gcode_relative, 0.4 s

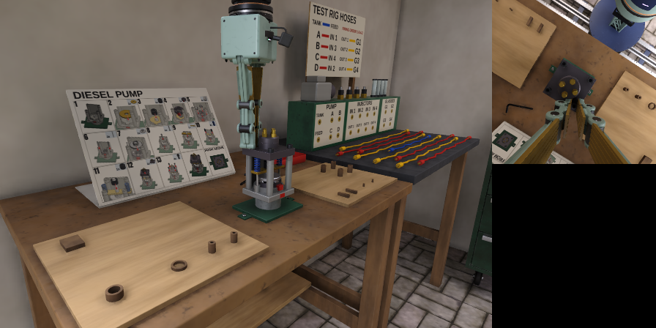R 638 -34 160, 0 0 -100, -43 90 0, 12. Camera 141 435 283, 71 -65 -26, -68 -74 1

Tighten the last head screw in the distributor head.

G91 G1 X-0.1 Y0.1 Z2.0 A0.0 B0.0 C0.0 S26.8
